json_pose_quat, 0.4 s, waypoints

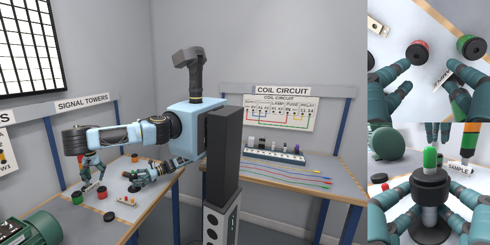R 356 172 53, 42 90 -12, 91 -42 0, 42, tips 19 -27 130, 19 31 131, -19 18 131, -19 -16 131. L 466 334 121, -1 -1 -100, 66 75 -1, 48, tips 19 32 131, 19 -32 131, -19 -32 131, -19 31 131. Base. Camera -428 721 674, 58 -76 -29, -80 -61 -2
{"right": {"position": [0.356, 0.172, 0.053], "rotation": [0.355, -0.632, -0.403, -0.559], "gripper": 0.042, "thumb": [0.019, -0.027, 0.130], "index": [0.019, 0.031, 0.131], "middle": [-0.019, 0.018, 0.131], "ring": [-0.019, -0.016, 0.131]}, "left": {"position": [0.466, 0.334, 0.121], "rotation": [0.001, -0.354, -0.935, 0.006], "gripper": 0.048, "thumb": [0.019, 0.032, 0.131], "index": [0.019, -0.032, 0.131], "middle": [-0.019, -0.032, 0.131], "ring": [-0.019, 0.031, 0.131]}, "base": [0.000, 0.000, 0.000]}

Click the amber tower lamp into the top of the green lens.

{"right": {"position": [0.356, 0.172, 0.052], "rotation": [0.356, -0.632, -0.402, -0.559], "gripper": 0.027, "thumb": [0.019, 0.003, 0.116], "index": [0.019, -0.017, 0.105], "middle": [-0.019, -0.027, 0.098], "ring": [-0.019, 0.026, 0.100]}, "left": {"position": [0.509, 0.412, 0.097], "rotation": [-0.002, -0.467, -0.884, -0.002], "index": [0.019, -0.031, 0.130], "middle": [-0.019, -0.031, 0.131], "ring": [-0.019, 0.032, 0.131]}}
